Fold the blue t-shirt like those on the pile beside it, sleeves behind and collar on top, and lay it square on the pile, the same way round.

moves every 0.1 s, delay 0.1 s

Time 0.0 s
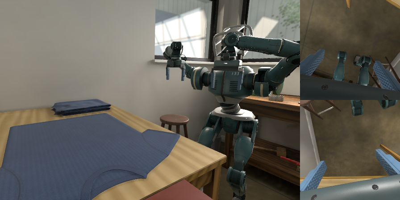C511 R542522545500600500574500433110e539473619 L590525457501600500426500568110e663483449

hold
R500499500500502500500 L499498500
R500497500500505500500 L499494501499501501500
R499495500500508501500 L498491501499503502500
R499494501500509501500 L498489501499503502500
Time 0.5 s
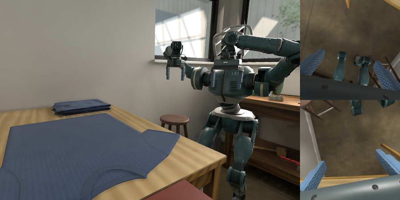C511 R542521545499600500569501428110e540472619 L589523457499600499428500569110e663482449

R499494501500510501500 L497488501499503501500
R499494501500511501500 L497488502499503501500
R499493501500512501500 L497487502499503502500
R499493500500513501500 L497486501498503503500
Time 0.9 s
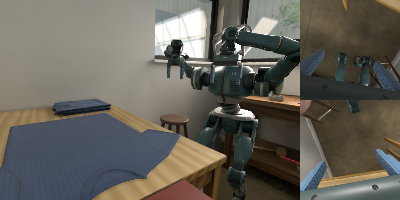C511 R542518545498600500556501417110e542470620 L588517457497600498431499572110e662480450

R499493500500513501500 L496485501498504503500
R499492501500514501500 L496483502498504502500
R499491501500515502500 L496483502498504502500
R499491501500516502500 L496482502498504503500
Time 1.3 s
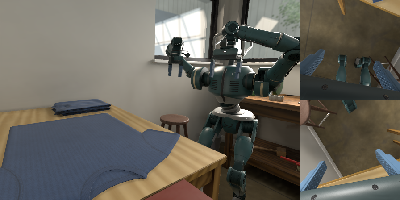C511 R541515545496600501538502407110e545467620 L586510458493600495435499576110e662478452

R499490501500516501500 L496482501498504503500
R499490501500516501500 L496481502498505503500
R499491501500516502500 L495481503498505503500
R499490501500517502500 L496481502498505503500e498491507
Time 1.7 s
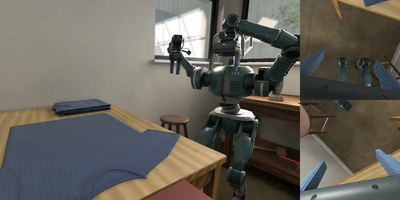C511 R541511546494600502514503401110e549464619 L584502459488599493441498580110e661475454

R499490501500518501500 L495481502498505503500e498490508
R499490501500518501500e506494497 L495480503498505503500
R499490501500517502500e501499497 L495480502498504503500
R499490501500517502500e501499497 L496480502498504503500
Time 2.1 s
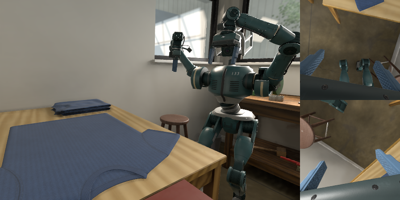C511 R540506546493600504488503401110e551462618 L582494460483598492446498584110e660472458

R498490502501517501500 L496481502498505503500
R499490502500517501500e504495497 L496481502498505503500
R499491501500517502500e500498497 L495481502498505503500
R499491501500516502500e500499497 L495481503498504503500
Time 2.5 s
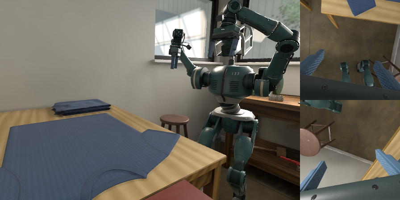C511 R540502547492599506463502407110e552460617 L581485461478597490453498588110e658469461

R499492501500515501500 L495482502498504503500
R499491501500514501500 L496483502498504502500
R499491501500514501500e505495497 L497484502498504502500
R499492501500514501500e499499497 L497485502498504503500
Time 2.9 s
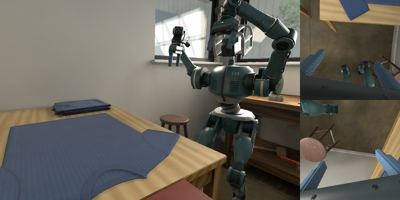C511 R539498547491599508443502418110e554459616 L579478462474596489458499591110e656467464

R500493501500513501500e498500497 L496486501499504503500
R499494501500512501500e502498497 L496486501499503502500
R499494501500511501500e505496497 L497487502499503502500
R500494501500510501500e505496497 L498488502498503502500
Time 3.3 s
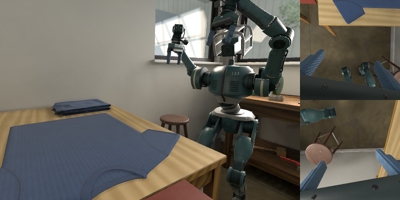C511 R539495548492599510429501430110e555458615 L577472463470595489463499593110e654465467

R500494501500509501500e503497498 L498489501
R499495501500508501500e500499498 L498491501499502501500
R499497500500506501500e498500498 L498494501
L499497500
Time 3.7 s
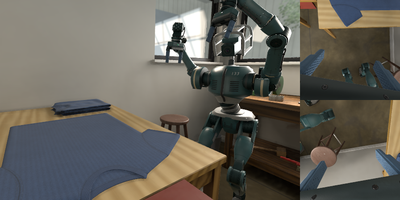C511 R539493548491599511421500439110e555457614 L576468463468594488466500594110e653463469

hold
hold
B501500500
B507500497
R500500500 B518499492
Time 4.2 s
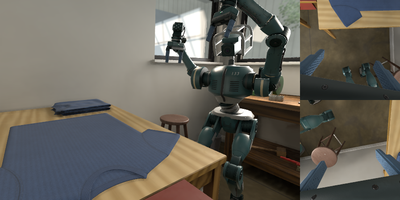C511 R538493548491599511421499439110e554457613 L576468463468594488466500594110e652463469

B530497487
B541496483
B550496479
B558495475
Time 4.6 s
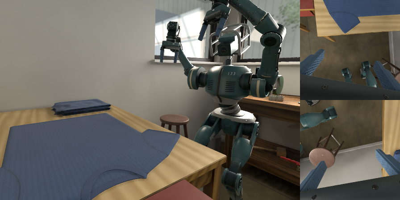C511 R526493542492599511418499443110e545457607 L559468455468594490471500596110e635463457

B562494473
B565494472
B565494472
B564494473
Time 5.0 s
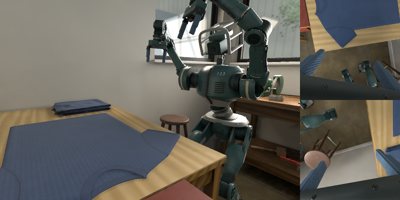C511 R504493533493599512413499450110e528457597 L529468444467594493479500598110e606463440

B560494474
B553495477
B545496480
B535497485
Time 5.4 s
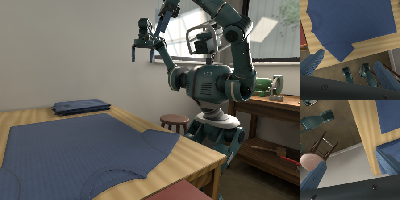C511 R484493527494599512410500456110e513457589 L504468437467594495486500599110e580463428

B524498489
B512499495
R502499501500500500500
hold
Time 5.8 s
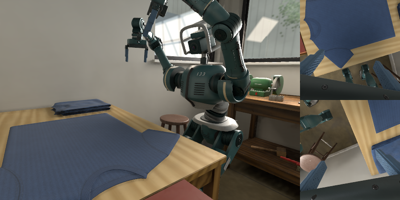C511 R478493526494599512409500458110e509457587 L496468435467594496488500599110e572463425

hold
hold
hold
hold
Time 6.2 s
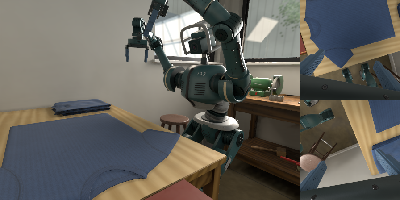C511 R479493526494599512409500458110e509457587 L497468435466594496488500599110e572463425

R499501500500500500460 L500501500500499500460
R496504499500500500460 L500505497501497500460
R493507498500499500460 L501510493501494499460
R490509497499499500461 L501514491502492499460
R489511497 L500515491502491499500
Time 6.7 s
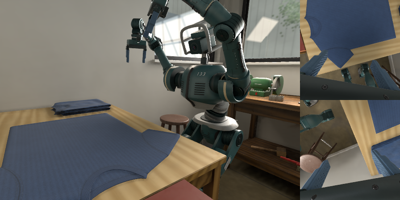C511 R477495526494599512410500457085e507458587 L497471433467594495482499598087e573465422

R488512497499499499500 L500516490502490499500
R488512496 L501517489502489499500
R487513496 L502518488502489499500
R486514495499499500500 L501519488502488499500
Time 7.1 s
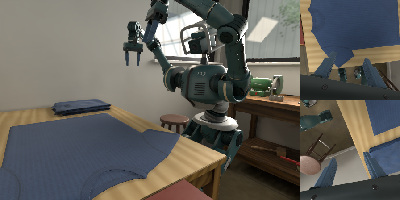C511 R472500524495599511410500456059e504460586 L497478429470595493467497594060e575467417

R484515496499498500500 L501521487502487499500
R483516496 L501522487503486499500
R483517495499499499500 L502523486503486499500
R483517494499499499500e484510496 L502523485503486499500
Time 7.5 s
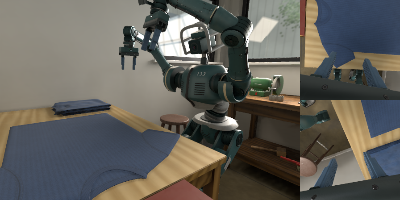C511 R465507522495599510411500455059e499462584 L498487424473596490449494586060e577471412

R482518495499498500500e481514497 L501524485503485499500
R481518495499498500500e483513497 L501525484503484499500
R480518494 L502526484503484498500
R480519494499499500500 L502526483503483498500
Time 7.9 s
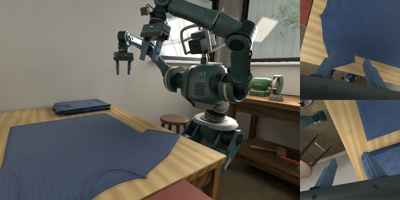C511 R457515520496600508412500452059e492467582 L498497417477597488430492571060e579475408

R481520494499498500500 L501527483503483499500e504507493
R480520495499498499500 L502527483503483499500
R480519494499498499500 L502526484504483499500
R479520494e485513493 L502528483504483499500
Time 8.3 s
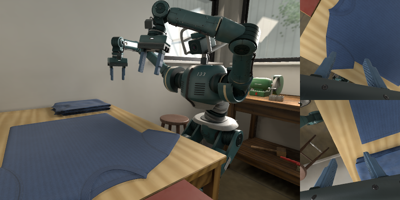C511 R448523518497600507413501450059e487470578 L499509410482598488415490551060e580478404

R479521494499499500500e483517495 L502529483503482499500
R479520494498498500500e486515494 L502527483503483498500
R480519494 L502527484503483498500
R480520494499499500500 L502527483503483499500
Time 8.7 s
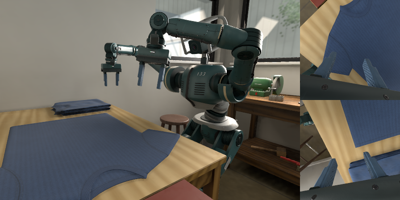C511 R439532515497600505414500448059e481476575 L500521402487599489404491527060e580483401

R480520494499498500500 L502527484503483499500
R480520495499498499500 L501527484503483499500
R481519495 L501526484503483499500
R481518494499499500500 L502525484503484499500
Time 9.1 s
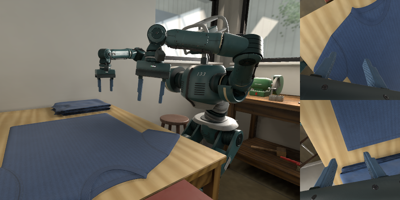C511 R431541513499600504416501446059e477481569 L500533396492599490400492501060e580488398

R482517494498498500500 L502524485503485499500
R483517495 L502524486503485499500
R483517495499499500500 L501523487503486499500
R484516495499499500500 L501522487503487499500e496508498
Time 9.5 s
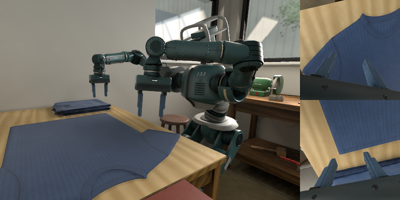C511 R423548510499600502417501445059e474485564 L501543389495600493403494478060e579493397

R484515496499498500500 L501521488502487499500e496506499
R485514496 L501519489502487499500
R486514496499499500500 L501518490502488499500
R487513496 L501518489502489499500
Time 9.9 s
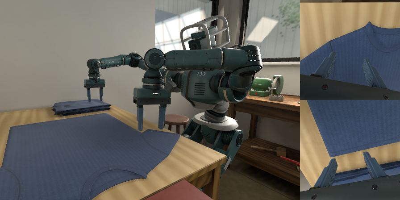C511 R417555508499600501418500443059e471491558 L501552384498600497409497459060e577496396

R488512497500499500500 L501516491502490499500
R489510496500499500500 L501515491502491499500
R491509497499499500500 L501513492501492500500
R493508499 L501512493501493500500
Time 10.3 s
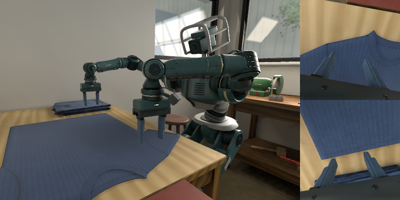C511 R412560507500600501419500442059e469495554 L502559380500600499416500446060e576500395

R496505500e497508500 L501507495500495500500
Re498506502
L500500501500500500500
hold
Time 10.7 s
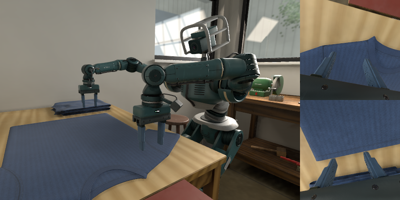C511 R410561507500600500419500442059e468497554 L502561379500600500419500441060e575501395

hold
hold
R506497504
R514494510
R520490515
